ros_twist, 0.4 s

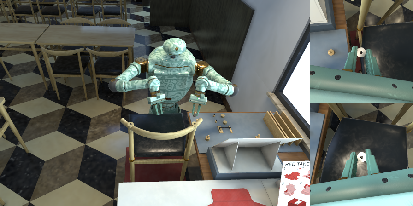R 536 -87 974, 45 24 -86, 48 -88 0, 20. L 555 152 1000, 49 -13 -86, -26 -97 0, 19. Base. Camera 1622 -142 1976, -76 2 -65, -2 100 5

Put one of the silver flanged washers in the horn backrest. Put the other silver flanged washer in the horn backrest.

right_twist: {linear: {x: 0.118, y: -0.114, z: 0.152}, angular: {x: 0.00, y: 0.01, z: -0.15}}
right_gripper: {position: 0.000}
left_twist: {linear: {x: 0.081, y: -0.019, z: 0.158}, angular: {x: 0.00, y: 0.01, z: 0.06}}
left_gripper: {position: 0.000}
cmd_vel: {linear: {x: 0.000, y: 0.001}, angular: {z: 0.000}}
